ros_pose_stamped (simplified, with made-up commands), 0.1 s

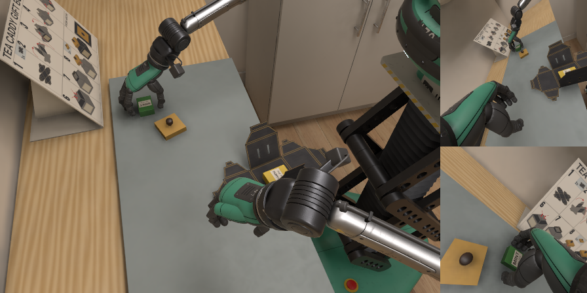R 623 -294 36, 0 0 -100, 100 4 0, 61, tips 15 9 124, 21 84 126, 4 84 125, -13 85 122, -27 83 111. L 485 167 168, -1 1 -100, -53 85 1, 38, tips 15 -21 125, 21 -73 125, 4 -74 125, -12 -74 121, -28 -76 109. Base. Camera 595 456 742, -14 -62 -77, -97 25 -2
right_pose: {position: {x: 0.6226, y: -0.2941, z: 0.0361}, orientation: {x: -0.693, y: -0.721, z: -0.002, w: 0.000}}
right_gripper: {position: 0.0606}
right_thumb: {thumb_x: 0.0148, thumb_y: 0.0088, thumb_z: 0.1242}
right_index: {index_x: 0.0211, index_y: 0.0845, index_z: 0.1257}
right_middle: {middle_x: 0.0042, middle_y: 0.0844, middle_z: 0.1252}
right_ring: {ring_x: -0.0126, ring_y: 0.0852, ring_z: 0.1217}
right_little: {little_x: -0.0268, little_y: 0.0833, little_z: 0.1108}
left_pose: {position: {x: 0.4852, y: 0.1672, z: 0.1677}, orientation: {x: 0.276, y: -0.961, z: -0.005, w: 0.003}}
left_gripper: {position: 0.0377}
left_thumb: {thumb_x: 0.0149, thumb_y: -0.0208, thumb_z: 0.1247}
left_index: {index_x: 0.0208, index_y: -0.0734, index_z: 0.1255}
left_middle: {middle_x: 0.0042, middle_y: -0.0736, middle_z: 0.1252}
left_ring: {ring_x: -0.0121, ring_y: -0.0736, ring_z: 0.1214}
left_little: {little_x: -0.0276, little_y: -0.0758, little_z: 0.1093}
base: {forward: 0.0000, left: 0.0000, turn_left: 0.000}

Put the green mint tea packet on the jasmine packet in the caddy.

right_pose: {position: {x: 0.6220, y: -0.2939, z: 0.0362}, orientation: {x: -0.693, y: -0.721, z: -0.002, w: 0.000}}
right_gripper: {position: 0.0568}
right_thumb: {thumb_x: 0.0148, thumb_y: 0.0128, thumb_z: 0.1242}
right_index: {index_x: 0.0211, index_y: 0.0825, index_z: 0.1257}
right_middle: {middle_x: 0.0043, middle_y: 0.0814, middle_z: 0.1252}
right_ring: {ring_x: -0.0126, ring_y: 0.0822, ring_z: 0.1217}
right_little: {little_x: -0.0278, little_y: 0.0883, little_z: 0.1088}
left_pose: {position: {x: 0.4852, y: 0.1674, z: 0.1677}, orientation: {x: 0.276, y: -0.961, z: -0.005, w: 0.003}}
left_gripper: {position: 0.0378}
left_thumb: {thumb_x: 0.0148, thumb_y: -0.0205, thumb_z: 0.1247}
left_index: {index_x: 0.0207, index_y: -0.0736, index_z: 0.1255}
left_middle: {middle_x: 0.0042, middle_y: -0.0732, middle_z: 0.1259}
left_ring: {ring_x: -0.0121, ring_y: -0.0735, ring_z: 0.1215}
left_little: {little_x: -0.0275, little_y: -0.0763, little_z: 0.1097}
base: {forward: 0.0002, left: 0.0000, turn_left: 0.000}
